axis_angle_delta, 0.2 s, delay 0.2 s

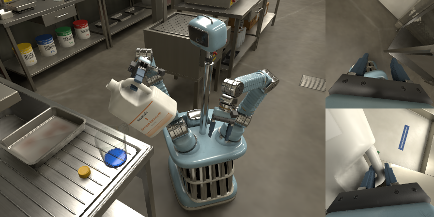R 325 -435 1221, 96 -29 0, 15 47 87, 28. L 385 -104 922, 32 -32 -89, -36 -91 19, 64. Camera 1083 -486 1704, -77 15 -63, 22 97 -4

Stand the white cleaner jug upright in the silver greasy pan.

right position: -8.8 -5.1 1.2; rotation: -0.70 0.28 -0.66 10.1; gripper: 0.0
left position: -0.1 11.0 -0.5; rotation: 0.80 0.60 0.01 18.4
